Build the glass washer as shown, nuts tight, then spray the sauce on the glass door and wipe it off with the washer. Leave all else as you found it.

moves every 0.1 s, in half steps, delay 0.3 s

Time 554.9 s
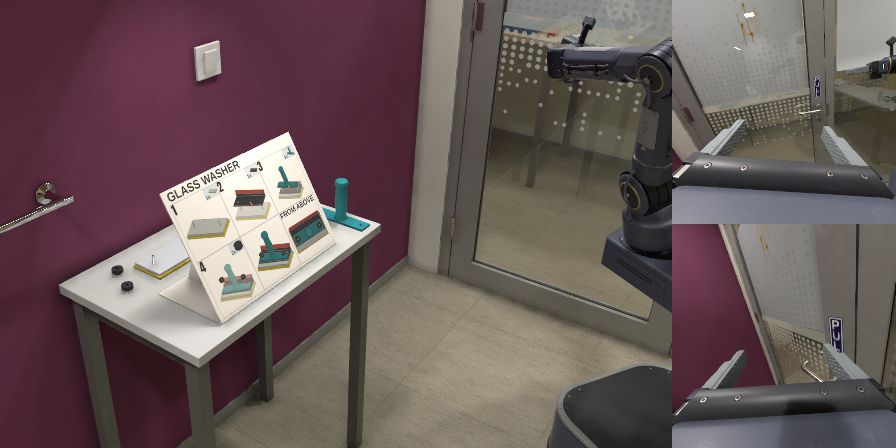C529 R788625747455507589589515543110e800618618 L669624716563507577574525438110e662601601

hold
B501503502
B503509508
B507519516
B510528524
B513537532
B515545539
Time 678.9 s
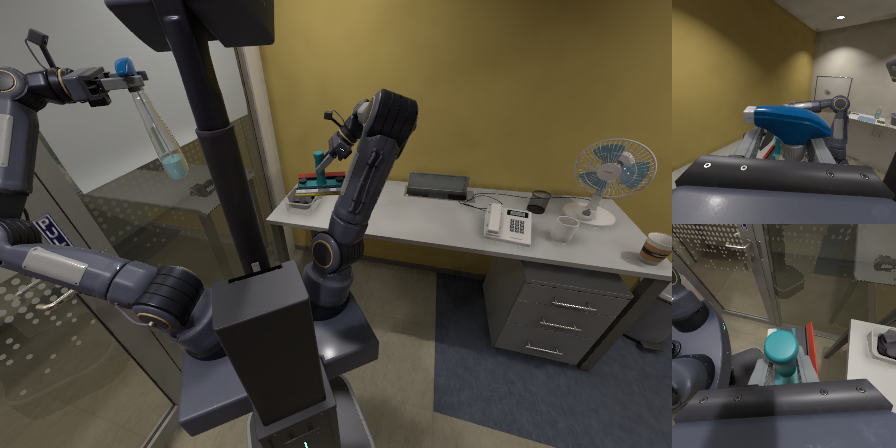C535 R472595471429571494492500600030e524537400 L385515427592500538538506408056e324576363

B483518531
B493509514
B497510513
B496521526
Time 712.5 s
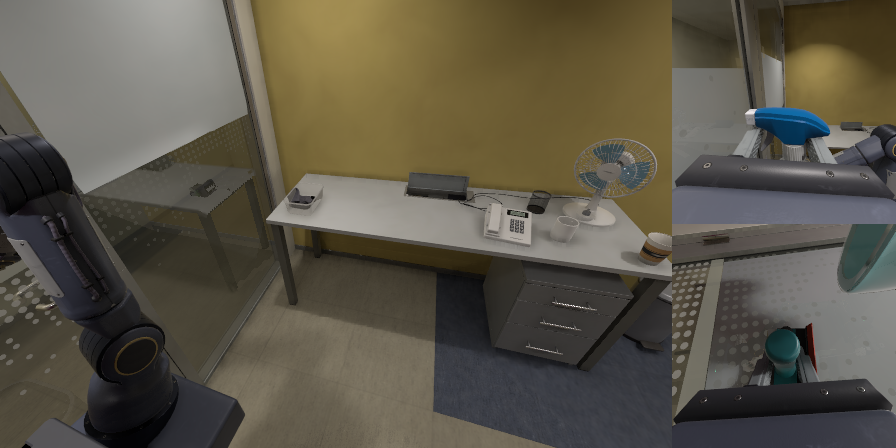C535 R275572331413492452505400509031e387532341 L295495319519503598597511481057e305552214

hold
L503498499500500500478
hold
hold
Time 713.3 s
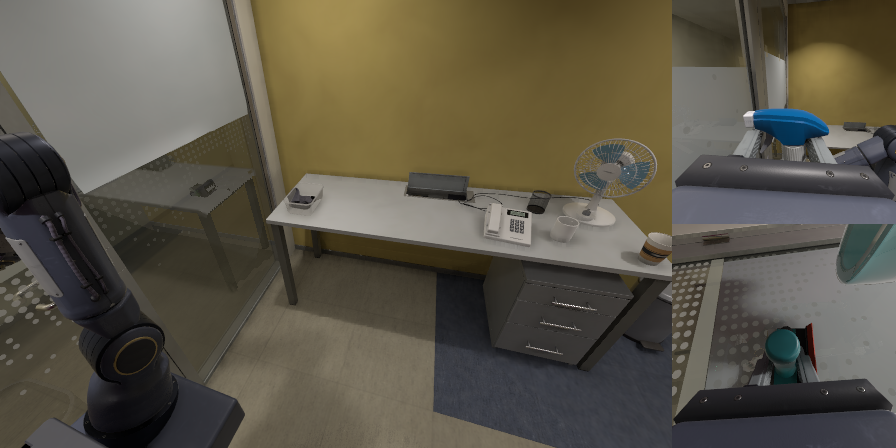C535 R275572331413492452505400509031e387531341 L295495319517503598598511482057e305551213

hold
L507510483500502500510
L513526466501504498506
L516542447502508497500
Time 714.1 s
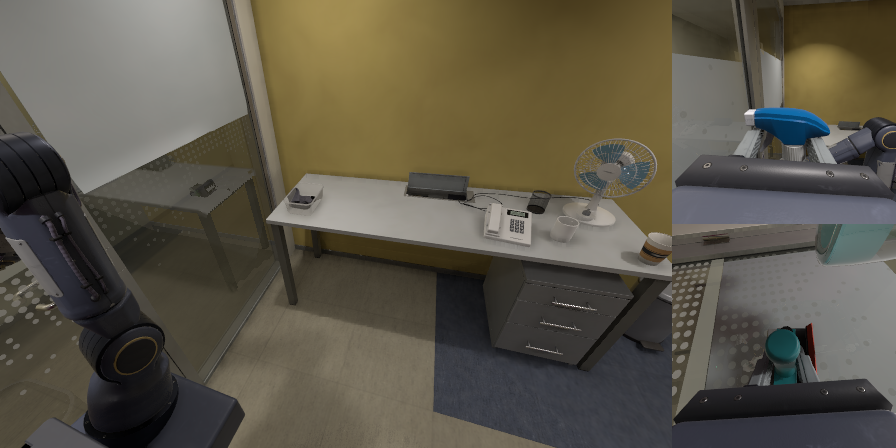C535 R275572331413492452505400509031e387531341 L297500312520502598597510480056e306555204

R497458501 L525556429499512497500
R498428499 L522546441499510497500
R499410502 L517534459499508497500
R500404504 L511518481
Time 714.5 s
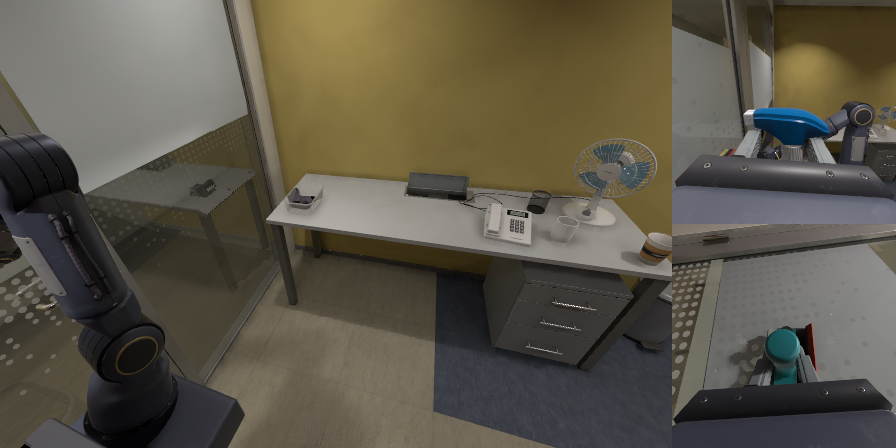C535 R275571331413492452504400508031e389532342 L301513297528501596596507472055e305567189

R500402507
R499400506
R499400502
R499398502
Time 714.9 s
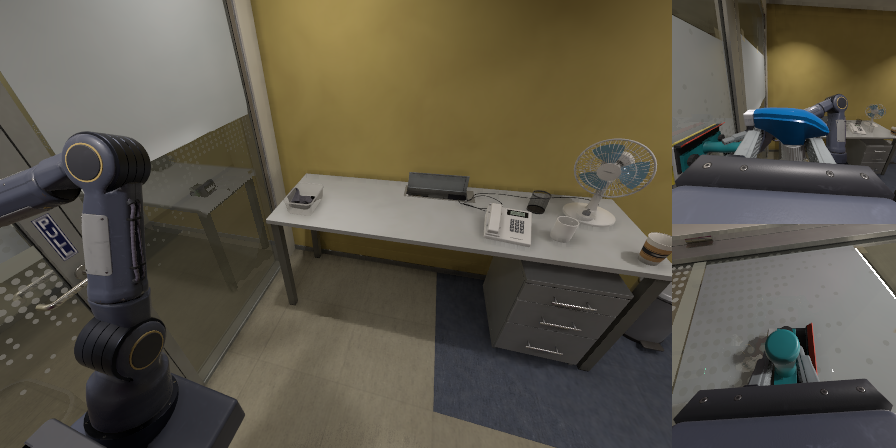C535 R274552330412493452504400508030e401539364 L304521287533501595594506467055e305575181

R499400502
R499400502
R499400502
R499400502
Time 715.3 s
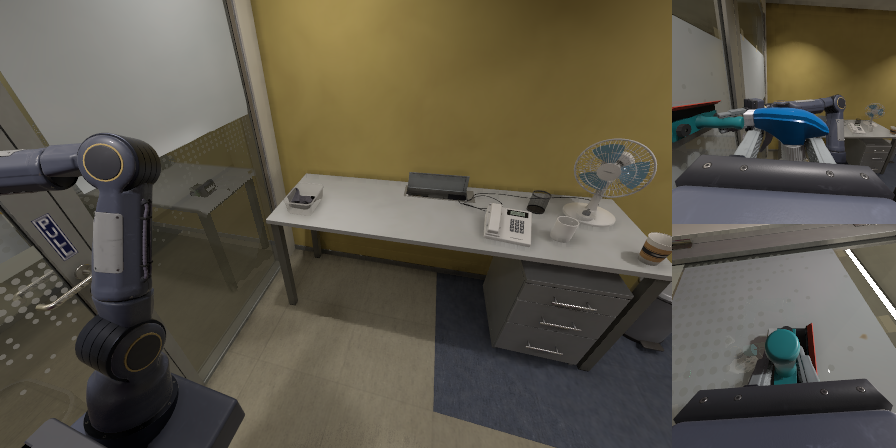C535 R274532330413492452504400508030e403541367 L304521287533501594594506467055e305575181

R498402503499502502500
R498402503
R498400503
R497400501
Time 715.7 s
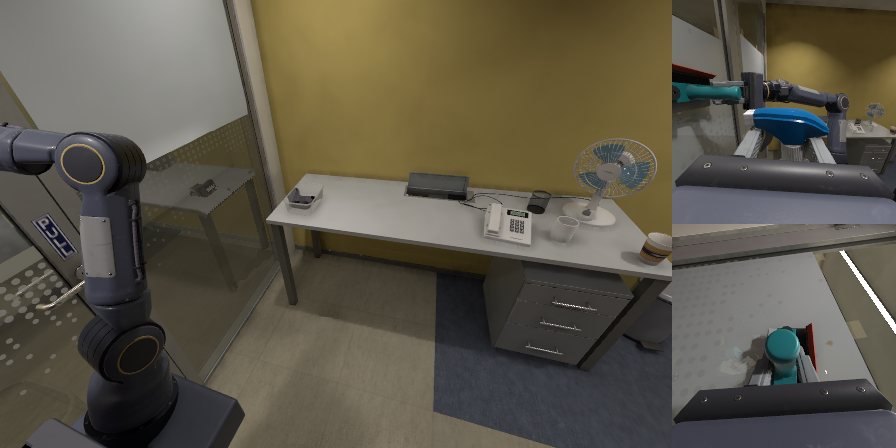C535 R274512329413492452504400508031e401538361 L304521287533501594594506467055e305575181

R496400502
R496400502
R498402503
R496422502
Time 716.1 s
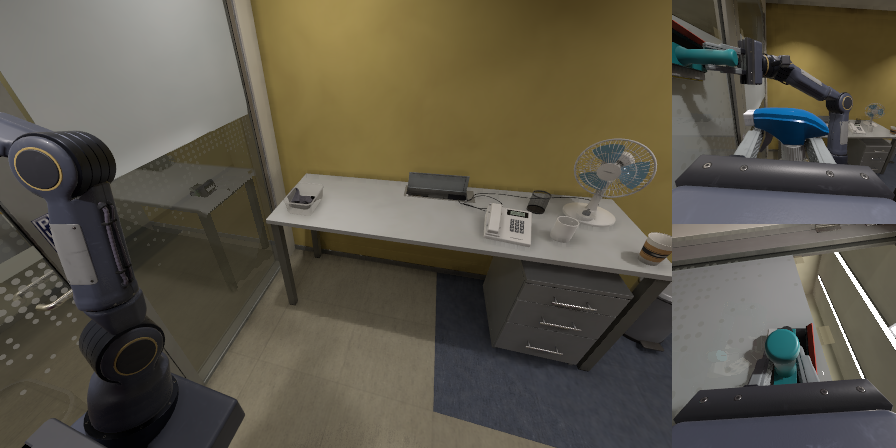C535 R274495329413493452504400508031e395534352 L304521287533501594594506467055e305575181

R496444502
R497482505e481500485
R499520506
R498552508
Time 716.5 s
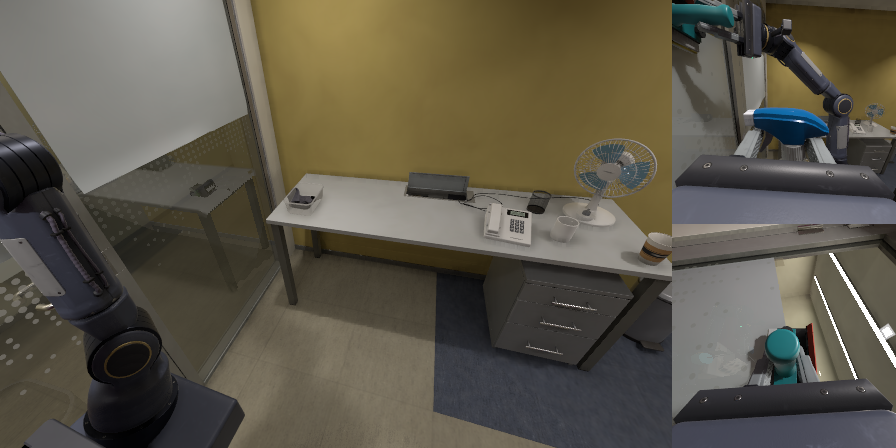C535 R274476328413492452504400508031e382532342 L304521287533501594594506467055e305575181

R498572508
R498584508
R498584508
R499584506
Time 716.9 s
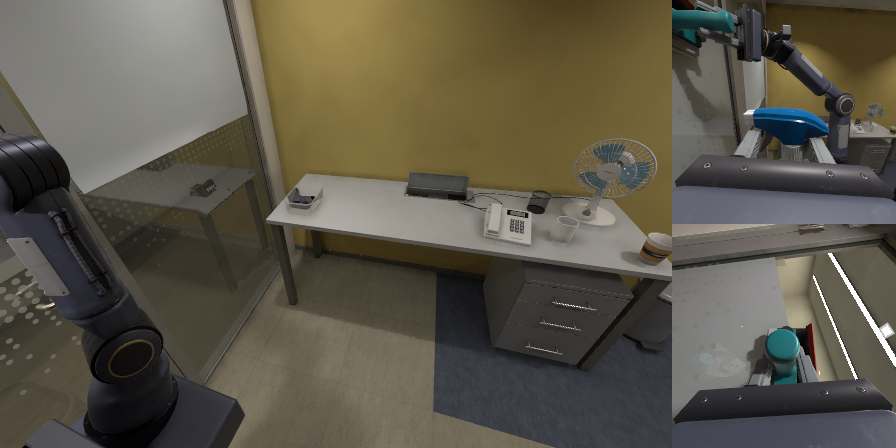C535 R274481328413491452505401509031e385532342 L304521287533501594594506467055e305576181

R497582505
R497584505
R497584505
R497584505
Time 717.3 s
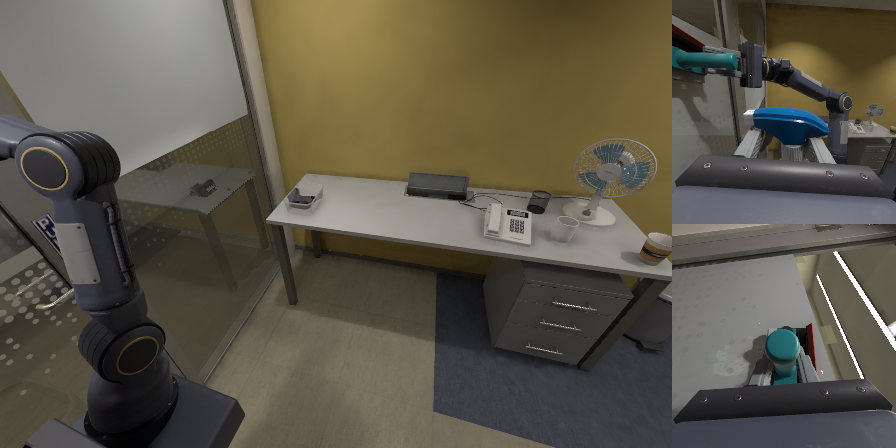C535 R274499329412491452505401509031e396534353 L304521287533501594594506467055e305576181

R497578505
R497566505
R497546505
R497526505e501504510
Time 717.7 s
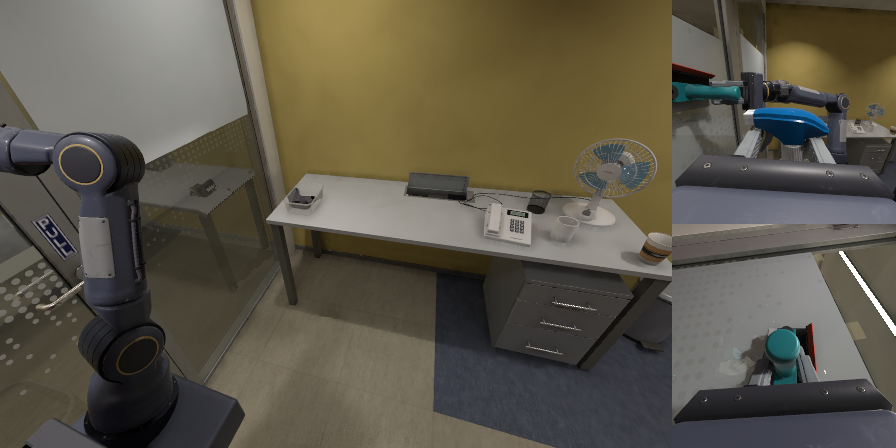C535 R274517328413491452505400509031e401537360 L304521287533501594594506467055e305576181

hold
hold
R497500505
hold
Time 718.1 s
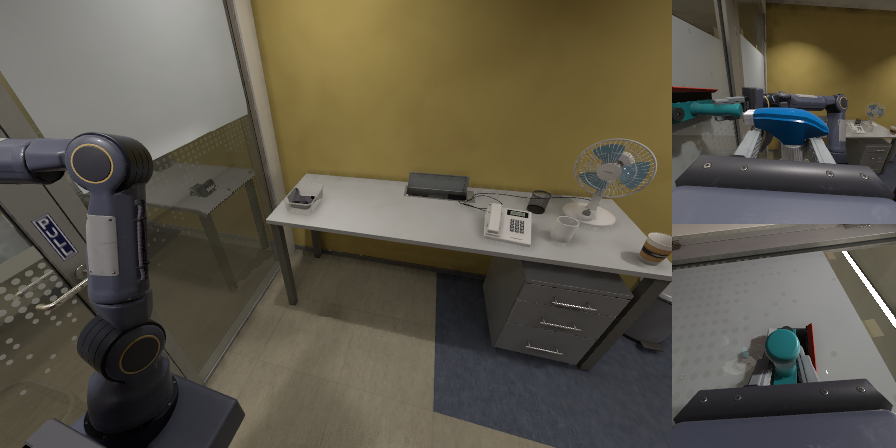C535 R274525328413492452505400508031e402539363 L304521287533501594594506467055e305575181

hold
hold
L499500502
hold
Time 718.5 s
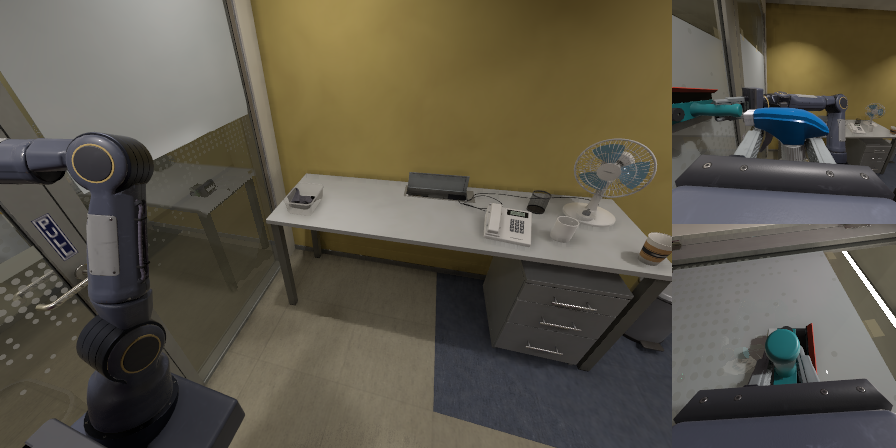C535 R274526328413492452505400508031e402539364 L304521287533501594594506467055e305575181

hold
hold
R508500502
R522500499
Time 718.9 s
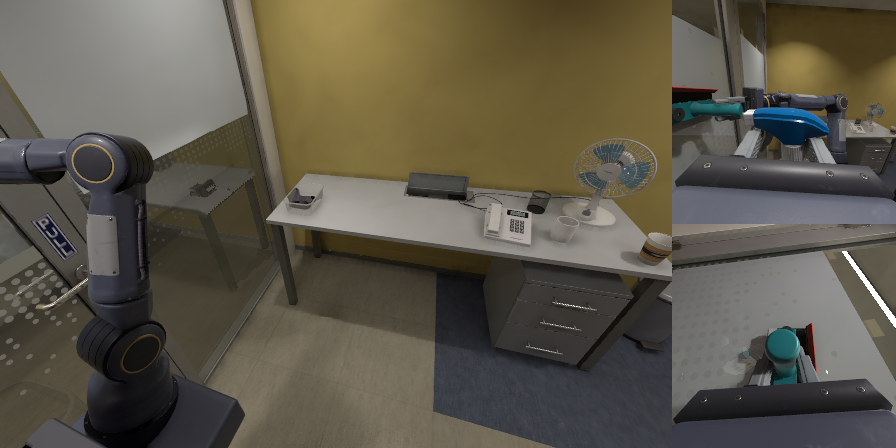C535 R274526328413492452505400508031e402539364 L304521287533501594594506467055e305576181

R544498491 L502498501
R559498485500500500500
R561506491497504498500
R550520497493508496500
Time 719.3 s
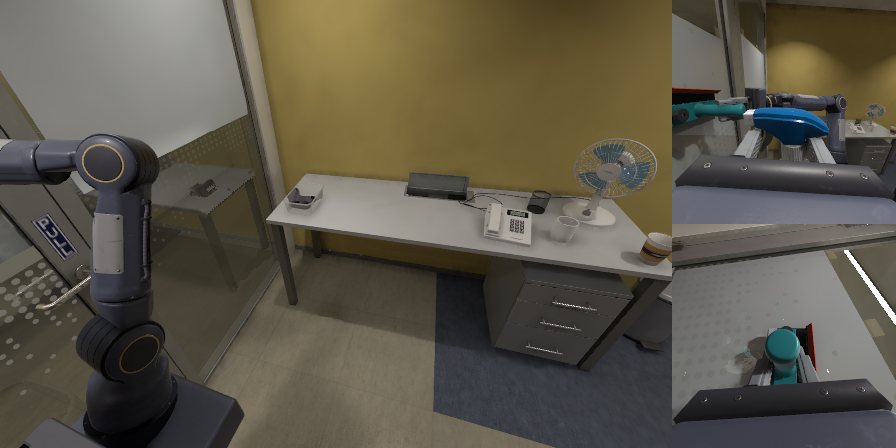C535 R275526328412492453504400509031e404540366 L303521288533501594594505467055e305576181

R537540507489512491500
R528554516485516487500
R526566524480520482500
R527568525480522482500
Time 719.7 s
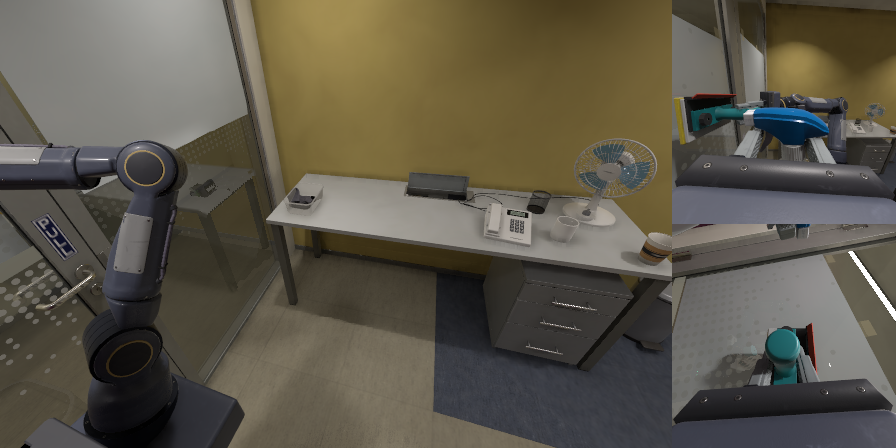C535 R286529327410493456502401511031e413546371 L304521288533501594594506467055e305576181

R527570525480522482500
R524568523480520482500
R522568522480520482500
R521564519482520483500
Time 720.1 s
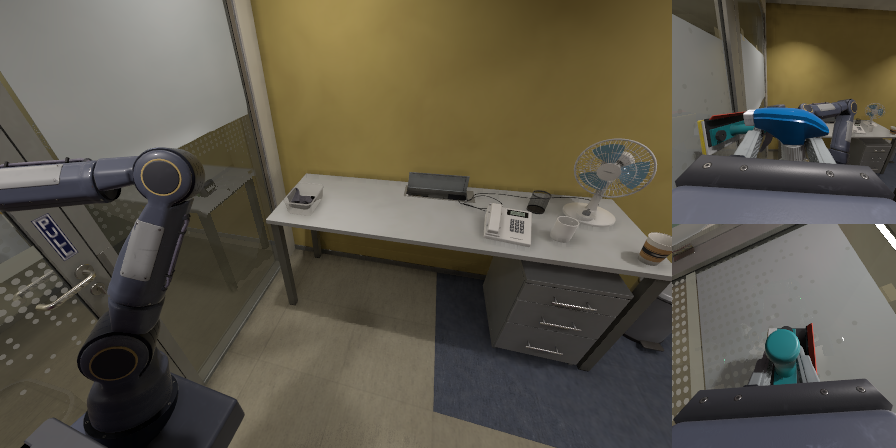C535 R292544332404501472491404526031e424547366 L304521288533501594594506467055e305576181

R519564515482518483500
R515568513480518482500
R514568512480516482500
R513568510479516481500
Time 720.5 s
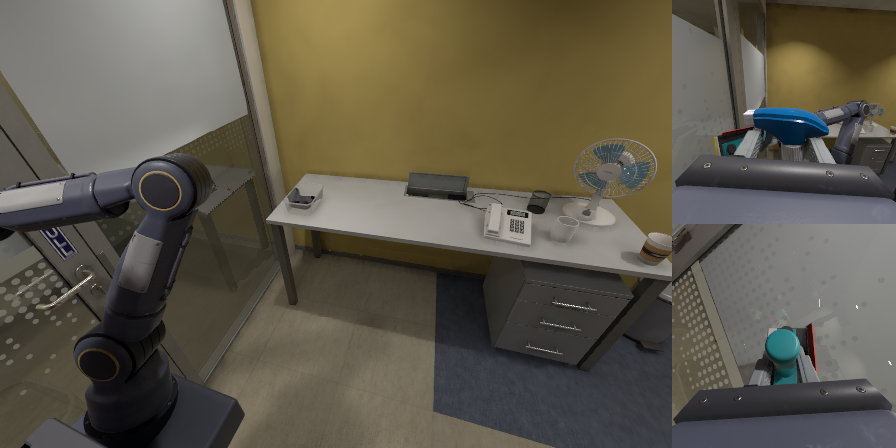C535 R296559336402511486484411542031e431546355 L304521288533501594594505467055e305576181

R509572505476516482500
R505572503476516482500
R504574500477514480500
R504572498475514479500
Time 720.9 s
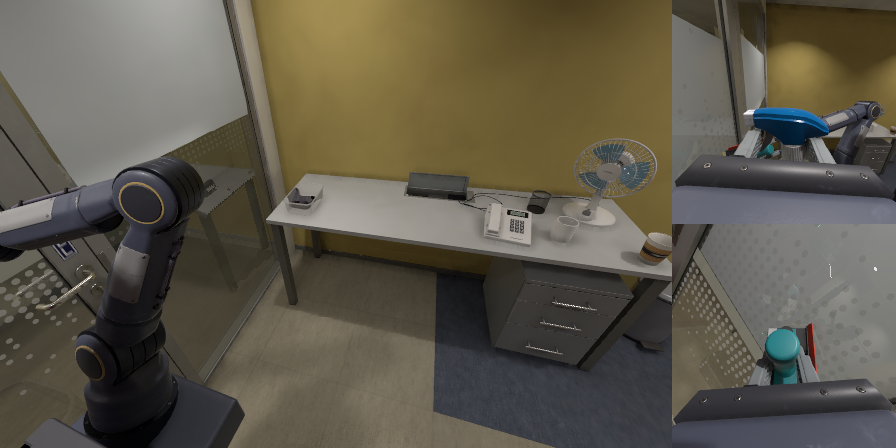C535 R298574339403524495478422558031e432544344 L304521288533501594594505467055e305576181

R501576494472514480500
R498576492472512480500
R494576490472512480500
R491576488472512480500
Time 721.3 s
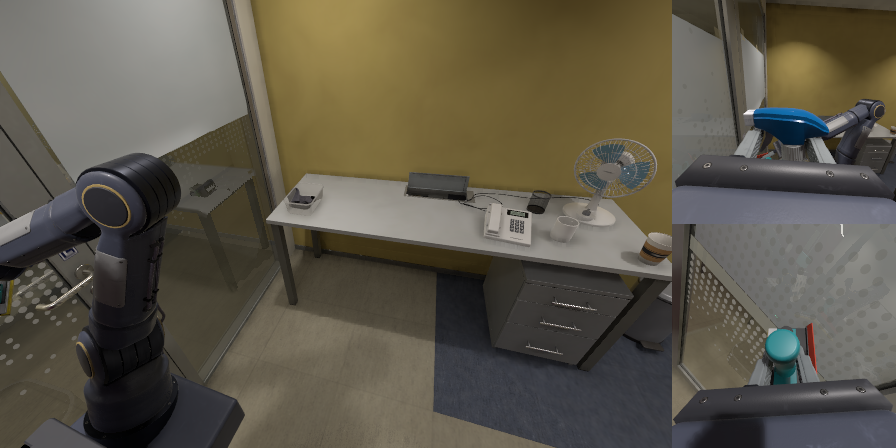C535 R299589338407536499474436572031e427540338 L304521288533501594594505467055e305576181

R490574485472510480500
R493572484472510480500e426488541
R493566484476510482500e427500564 Le492506502
R492562486475510483500e422526621
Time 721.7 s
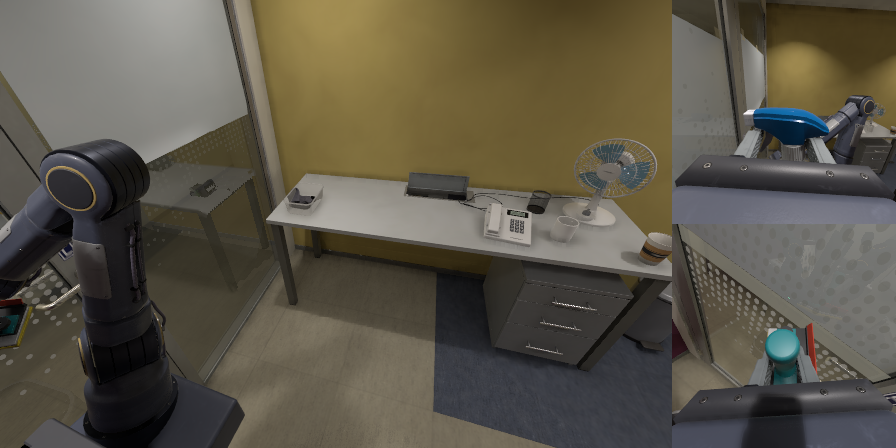C535 R296608336414552498473459587031e414536342 L304521287533501594594505467055e305576181

R493564484473510482500e416552650
R493568484471510481500e408564636
R496558484478506483500e422556589
R498542487484506488500
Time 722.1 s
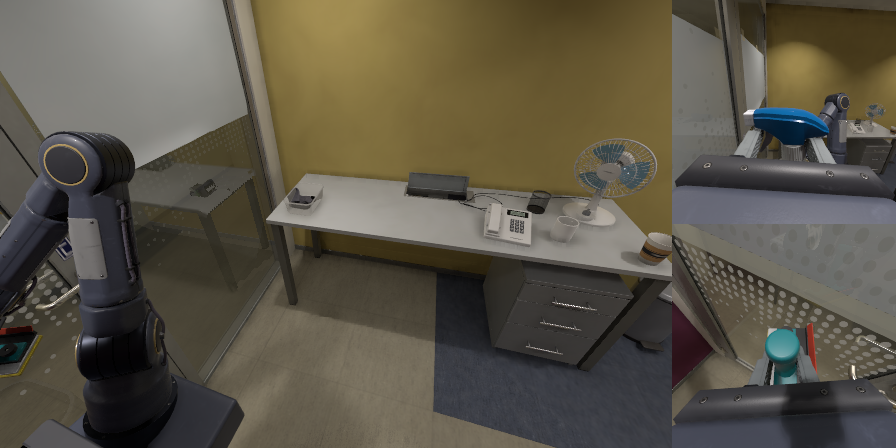C535 R294620333421561495476477594031e398536359 L304521287533501594594505467055e304576181

R501522494492504493500
hold
R503498499
hold
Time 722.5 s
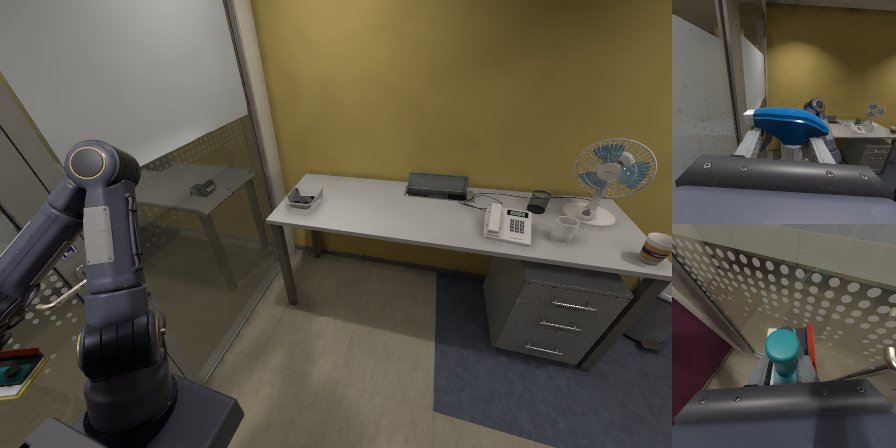C535 R293634330429569488481498598031e382548381 L304521288533501594594505467055e304576181

hold
hold
B500500501
B498500504
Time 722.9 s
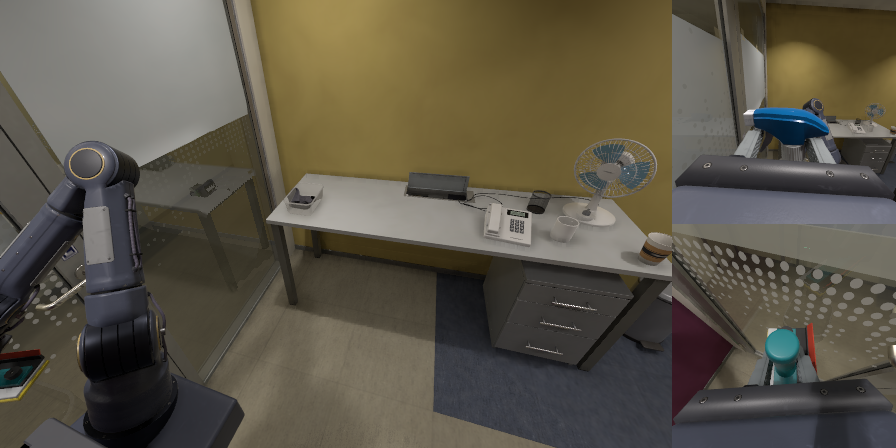C535 R293634330429570488481498598031e381549382 L304521288533501594594505467055e304576181

B494500510
B491500517
B488500523
B484500529
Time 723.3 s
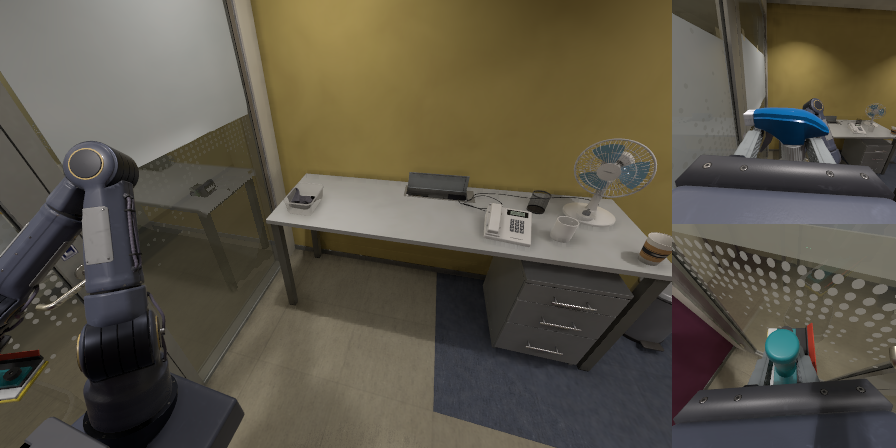C535 R292634329430570487480498598031e381549382 L304521287532501595595505468055e305576181

B481500534
B478500540
B475499546
B472499552
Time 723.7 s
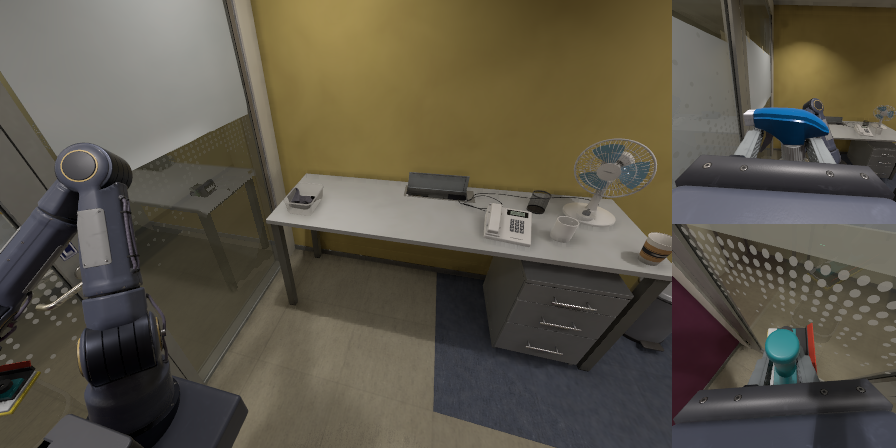C535 R295634320431570482473498596031e379549379 L309521279525501597597505475055e316576174

R502498501498500499500 B469499557
B467499561
B466498564
B462498571
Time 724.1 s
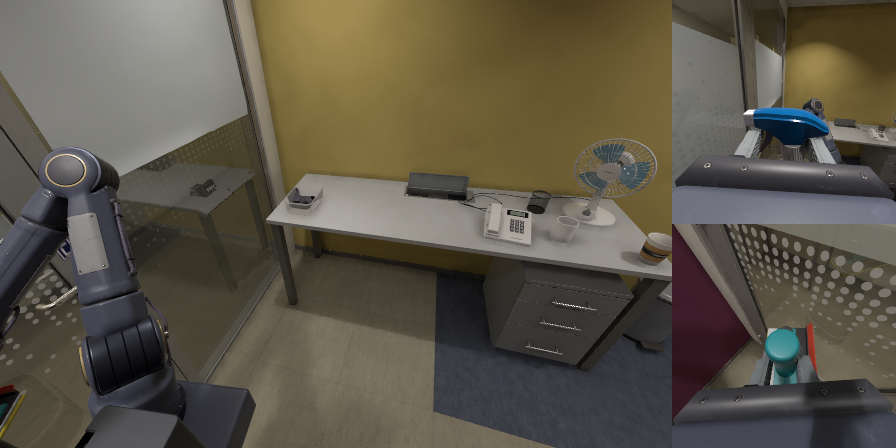C535 R299634306433570474461498592031e375549374 L318521267513501599599505487055e340576163

B461498572
B458498577
B457498578
B456498580
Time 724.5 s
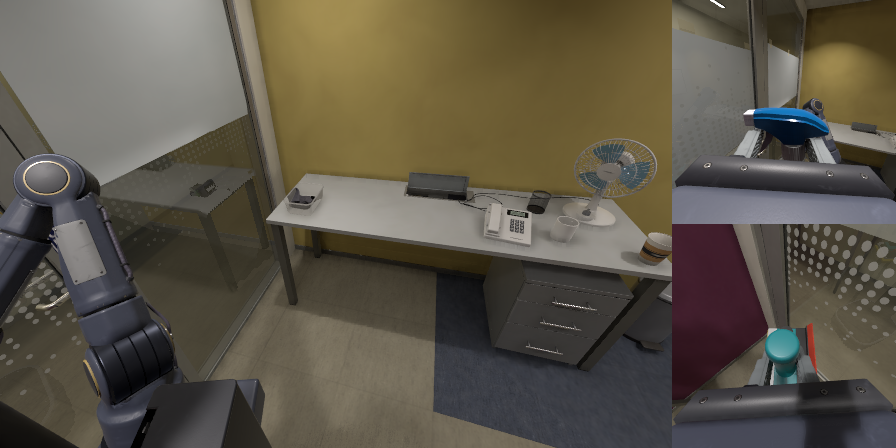C535 R311634282441570459442499582031e371549367 L339521248491501600599505509055e377576152

B455497583
B454497586
B455497585
B454497586
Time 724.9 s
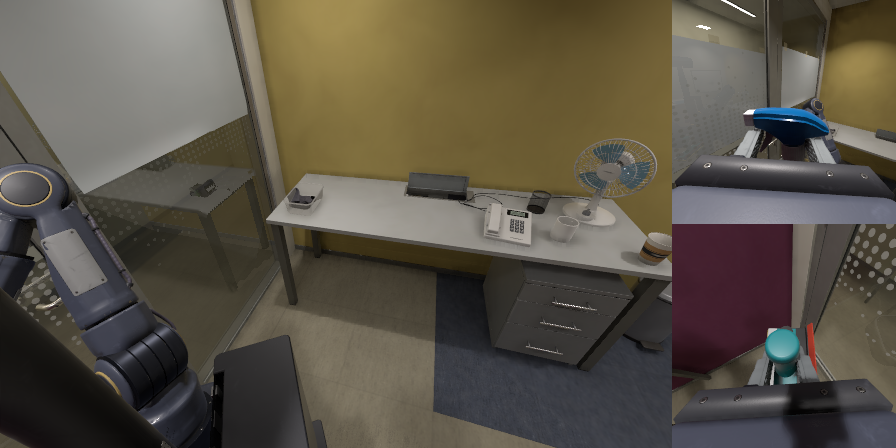C535 R331634260452570447424499566031e369549356 L365521233468501595595505532055e424576149

B453497586
B452497588
R504496505499500502500 B454497586
B454497586
